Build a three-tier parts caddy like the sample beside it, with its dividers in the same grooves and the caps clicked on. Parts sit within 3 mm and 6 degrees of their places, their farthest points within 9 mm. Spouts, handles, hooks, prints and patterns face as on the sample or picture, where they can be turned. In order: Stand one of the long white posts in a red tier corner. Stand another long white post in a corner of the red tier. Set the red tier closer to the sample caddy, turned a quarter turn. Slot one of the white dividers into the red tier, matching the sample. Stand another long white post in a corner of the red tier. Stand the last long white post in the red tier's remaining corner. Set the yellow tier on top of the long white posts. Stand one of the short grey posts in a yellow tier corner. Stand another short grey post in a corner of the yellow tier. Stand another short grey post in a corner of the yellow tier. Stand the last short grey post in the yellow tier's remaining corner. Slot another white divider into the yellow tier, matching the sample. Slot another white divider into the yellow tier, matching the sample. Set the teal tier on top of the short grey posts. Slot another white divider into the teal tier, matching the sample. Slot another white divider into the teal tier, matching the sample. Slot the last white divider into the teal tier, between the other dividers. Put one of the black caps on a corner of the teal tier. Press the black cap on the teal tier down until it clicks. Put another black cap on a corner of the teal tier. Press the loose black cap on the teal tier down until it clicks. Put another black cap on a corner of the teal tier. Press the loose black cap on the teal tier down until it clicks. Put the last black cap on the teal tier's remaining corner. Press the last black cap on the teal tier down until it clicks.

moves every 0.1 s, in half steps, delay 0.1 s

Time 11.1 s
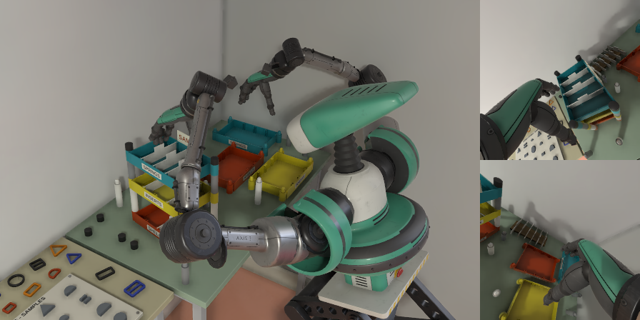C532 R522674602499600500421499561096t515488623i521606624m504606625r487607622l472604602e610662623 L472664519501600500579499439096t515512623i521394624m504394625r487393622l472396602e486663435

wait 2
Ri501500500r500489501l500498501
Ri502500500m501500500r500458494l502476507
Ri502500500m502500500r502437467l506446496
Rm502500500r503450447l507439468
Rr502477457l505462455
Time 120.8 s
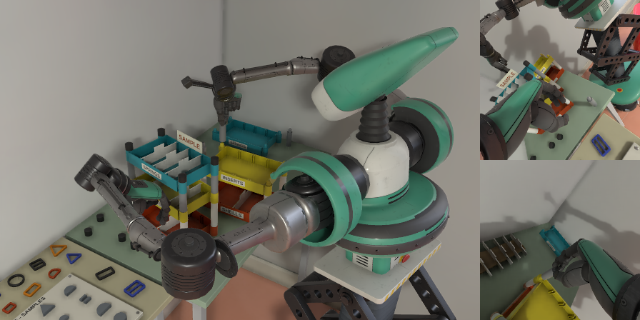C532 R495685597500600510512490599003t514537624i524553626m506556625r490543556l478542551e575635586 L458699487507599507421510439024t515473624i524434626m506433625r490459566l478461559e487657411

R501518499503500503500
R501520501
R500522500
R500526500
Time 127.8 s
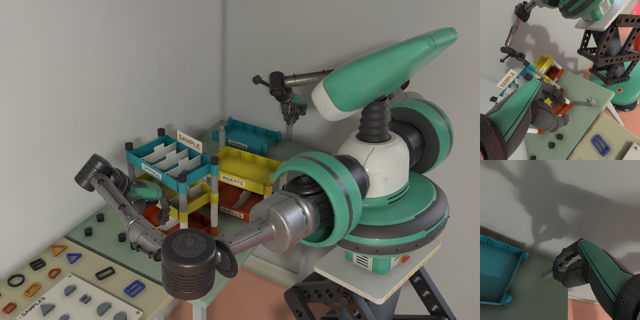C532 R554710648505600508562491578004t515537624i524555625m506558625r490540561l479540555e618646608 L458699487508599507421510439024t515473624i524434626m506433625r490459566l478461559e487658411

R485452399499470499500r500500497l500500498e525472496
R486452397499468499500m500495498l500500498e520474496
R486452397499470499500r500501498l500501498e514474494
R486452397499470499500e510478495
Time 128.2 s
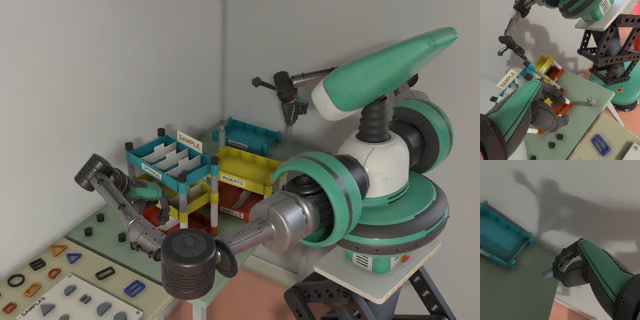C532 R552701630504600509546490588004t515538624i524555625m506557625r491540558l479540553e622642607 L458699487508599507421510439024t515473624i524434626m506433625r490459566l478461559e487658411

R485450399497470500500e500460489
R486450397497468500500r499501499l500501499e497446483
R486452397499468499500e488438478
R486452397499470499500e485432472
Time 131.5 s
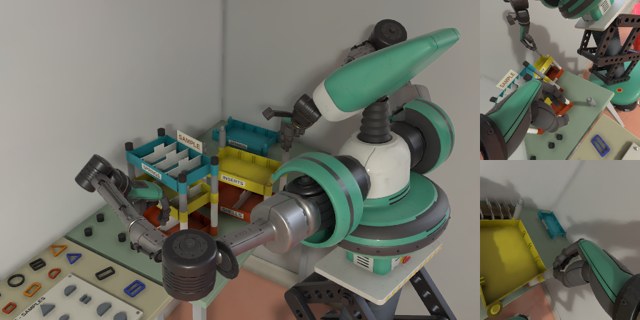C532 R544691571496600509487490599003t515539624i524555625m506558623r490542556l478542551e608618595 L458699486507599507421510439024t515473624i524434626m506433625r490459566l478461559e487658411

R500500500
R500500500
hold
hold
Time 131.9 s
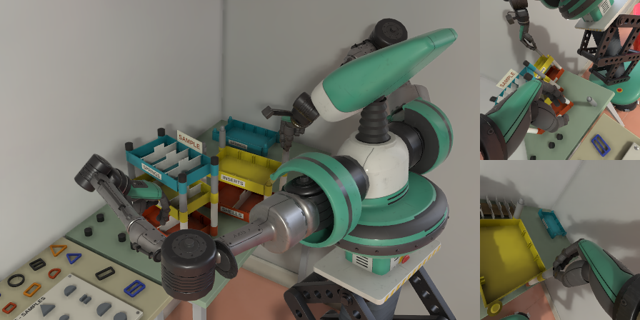C532 R544691571497600508487492599003t515538624i524555625m506557625r490542556l478542551e609617594 L458699487507599507421510439024t515473624i524434626m506433625r490459566l478461559e487658411

hold
R500500500t501508497i499496498m500496498
R500498500t500503499i500499499m500499499
R499496501t500499500i500501500m500501500
R499492501t500499500i500501500m500501500
R500480500t500498500i500502500m500502500
R501466501t500498500i500502500m500502500
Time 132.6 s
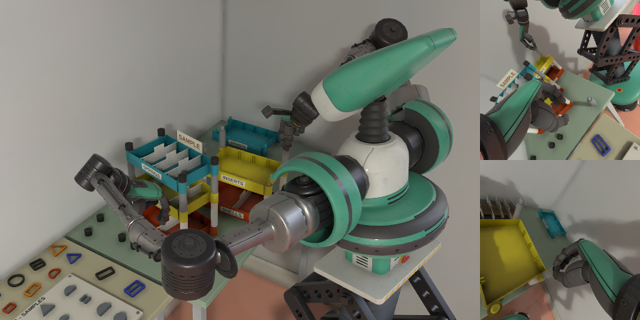C532 R543690571498600508487492599007t515536624i524557625m506559625r490542556l478542551e609617594 L458699487507599507421510439024t515473624i524434626m506433625r490459566l478461559e487658411

R507452507t500494500i500507500m500505500r500499501l500499501
R516442515t500492500i500509500m500507500r500497503l500498504
R529428527m500505500r500499506l500499503
R540420537t500496500r500500505l501499506e581496501
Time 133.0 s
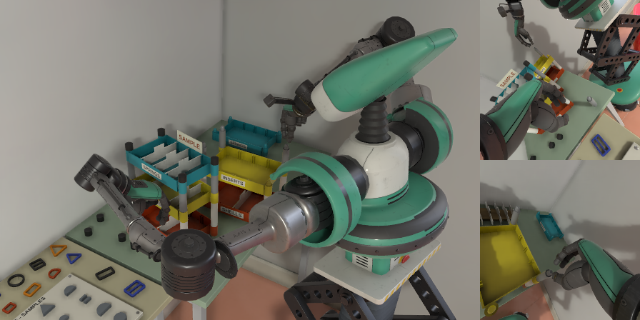C532 R545681573497600508487492599017t515531624i524563625m506564625r490541558l478540553e615615594 L458699487508599507421510439024t515473624i524434626m506433625r490459566l478461559e487658411

R543418542r500499503e585502500
R541424541r500500502l501499504e576508500
R534444534r500500502l500500502e557512501
R522460523r500500502l500500501
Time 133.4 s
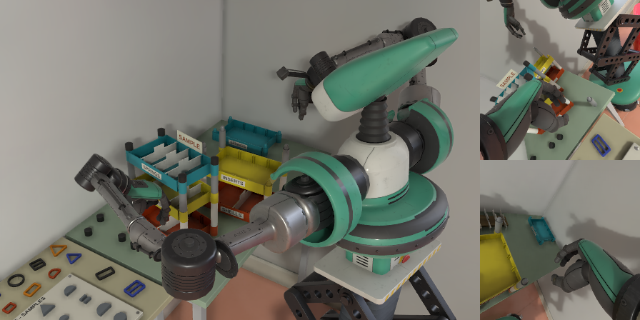C532 R554664581497600508487492599024t515527624i524567625m506566625r490540563l479539559e634617595 L458699487507599507421510439024t515473624i524434626m506433625r490459566l478461559e487658411

R512482511r500500502
hold
R500500500
hold
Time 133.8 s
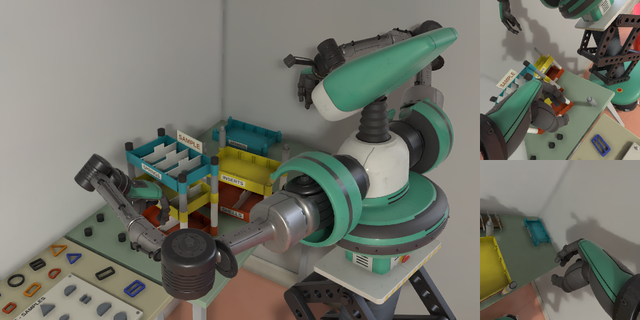C532 R556660584497600508487492599024t515527624i524567625m506566625r490540565l479539559e636617595 L458699487507599507421510439024t515473624i524434626m506433625r490459566l478461559e487658411

Rr500500501 L503502500500502500500t500503500i500497499m500498500
L513512498500510500500
L527524498500518500500
L539536496499528501500
L548546495497536500500
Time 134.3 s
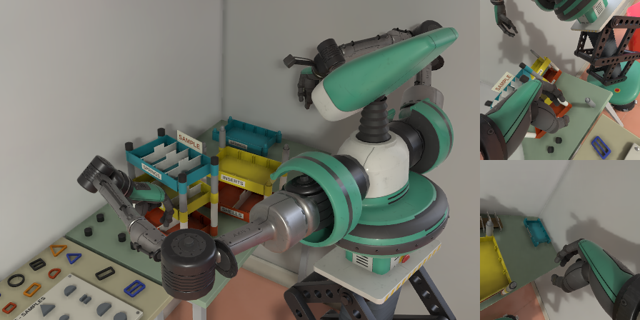C532 R556660584497600508487492599024t515527624i524567625m506566625r490540566l479539559e636617595 L461702486508599507416510446029t515476624i524431625m506431625r490459566l478461559e488658411

L551552495497538500500
L548554495497538500500
L544556497499538501500
L538558497499538501500
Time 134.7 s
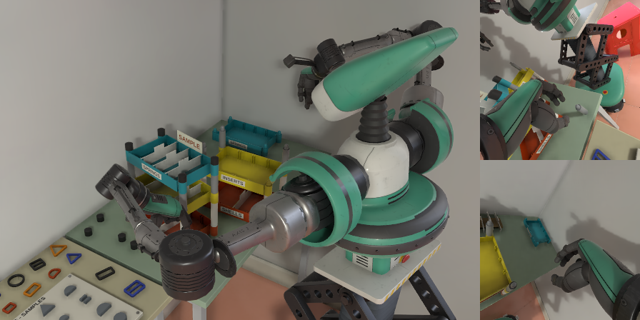C532 R556660584497600508487492599024t515527624i524567625m506566625r490540566l479539559e636617595 L471713485509600502405509470030t515476624i524431625m506431625r490459566l478461559e486659412

L527552498500528500500
L515542498499516499500
L507524498
L501510499
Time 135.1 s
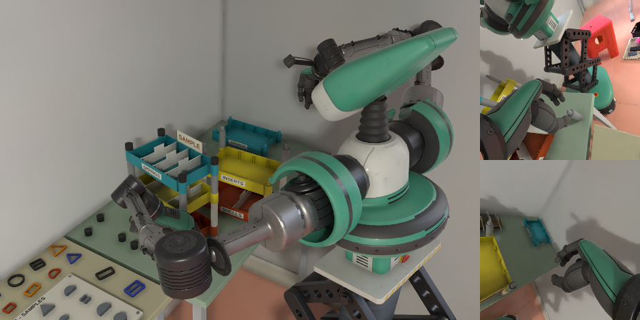C532 R556660584497600508487492599024t515527624i524567625m506566625r490540566l479539559e636617595 L476722485509600501401509486030t515476624i524431625m506431625r490459566l478461559e485661414

hold
hold
L500514503t500497500i500501500m500502500
L499530504t500495500i500503500m500504500
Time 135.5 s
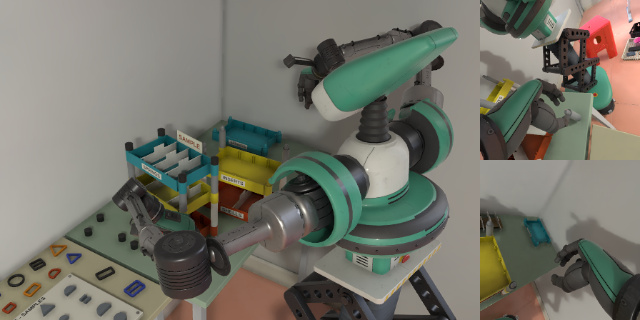C532 R556660584497600508487492599024t515527624i524567625m506566625r490540566l479539559e636617595 L476723485509600500401509487030t515476624i524431625m506431625r490459566l478461559e484662415

L500532503t500495500m500504500
L500522500t500496500i500503500m500504500
Lt500496500i500503500m500504500
Li500503500m500504500
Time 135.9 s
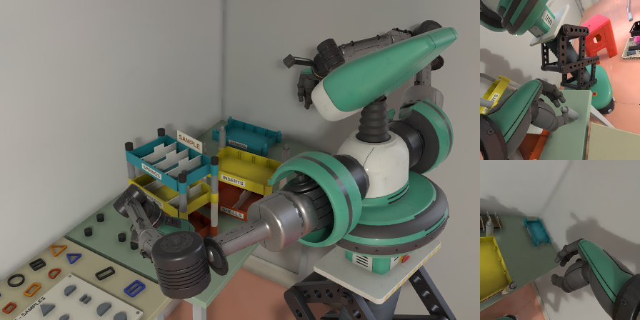C532 R556660584497600508487492599024t515527624i524567625m506566625r490540566l479539559e636617595 L476729485509600500401509487021t515471624i524434625m506436625r490459566l478461559e484663416

Lt499496500i500503500m500504500
Lt499496500i500503500m500504500
Lt500496500i500503500m500504500
L500500500t500496500i500504500m500505500
